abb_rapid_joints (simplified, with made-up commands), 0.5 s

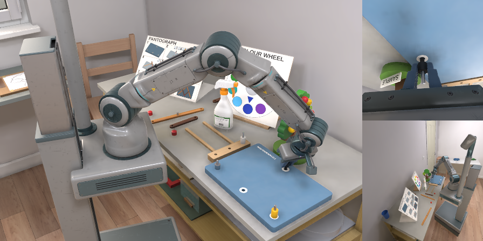R joints 36 52 10 86 22 59 47, 572 -175 52, 0 50 -87, -100 0 0, 18. Torso joints 446. Camera 1 -1087 852, 19 83 -52, 97 -25 -4
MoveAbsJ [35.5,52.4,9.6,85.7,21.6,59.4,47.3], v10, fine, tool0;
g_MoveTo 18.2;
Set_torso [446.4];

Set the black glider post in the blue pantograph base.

MoveAbsJ [35.7,53.7,9.8,85.4,21.4,58.3,46.9], v30, fine, tool0;
g_MoveTo 0.2;
